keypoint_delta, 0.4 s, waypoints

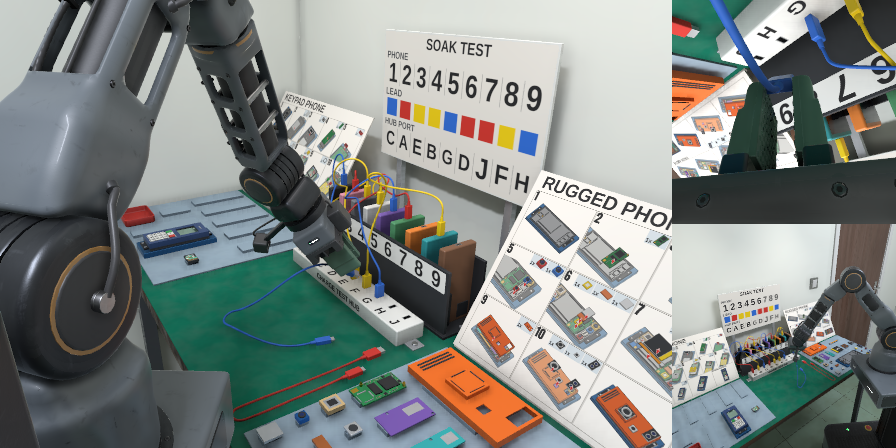R 17 382 748, 57 81 16, -2 -18 98, 15. Base. Camera 1307, 0 39 92, 100 0 0

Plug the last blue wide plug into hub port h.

R536482502457521511468524480 B500500500
